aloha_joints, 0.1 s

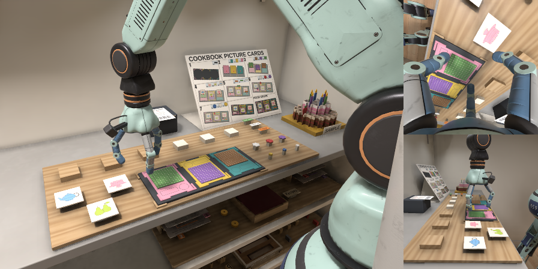R joints -7 30 105 -2 37 24, 468 58 92, 0 0 -100, 96 -27 0, 88, tips 0 -51 146, 46 26 146, -45 26 147. Torso joints 280. Base. Camera -57 387 460, 62 -65 -44, -71 -70 2
[-0.120, 0.532, 1.838, -0.030, 0.645, 0.412, 0.62, 0.000, -0.051, 0.146, 0.046, 0.026, 0.146, -0.045, 0.026, 0.147, 0.280, 0.000, 0.000, 0.000]

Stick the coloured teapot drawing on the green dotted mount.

[-0.208, 0.583, 1.731, -0.040, 0.703, 0.506, 0.62, 0.000, -0.052, 0.146, 0.046, 0.026, 0.146, -0.045, 0.026, 0.147, 0.280, 0.000, 0.000, 0.000]
